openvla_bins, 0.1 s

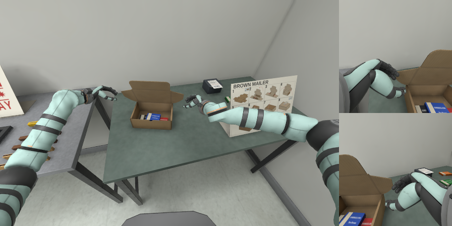R 87 -51 632, -71 17 68, 38 -72 58, 30, tips 13 18 105, 17 60 105, 3 61 105. L -286 -90 635, 74 26 63, 23 77 -59, 31, tips 13 -17 104, 18 -61 105, 4 -61 105. Base. Head -2 39. Camera 596, 0 -71 -71

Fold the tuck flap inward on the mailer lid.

117 134 129 133 132 126 91 128 128 128 128 128 128 128 128 128 138 122 119 136 124 134 98 128 128 128 128 128 128 128 128 128 128 128 128 128 128
